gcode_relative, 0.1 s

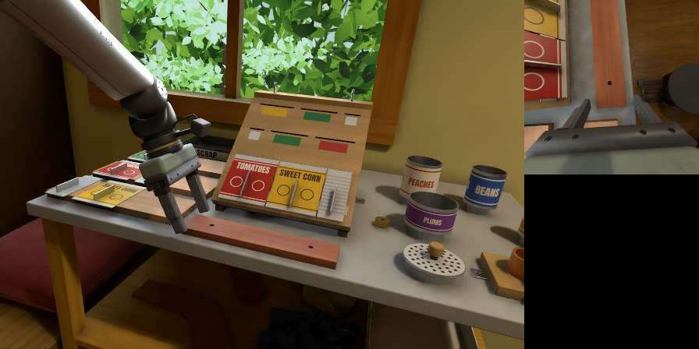R 669 24 26, 0 -40 -91, -100 0 0, 78. Base. Camera 150 -258 326, 90 27 -34, 31 -95 6

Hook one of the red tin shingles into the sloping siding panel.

G91 G1 X-0.2 Y-0.1 Z-2.1
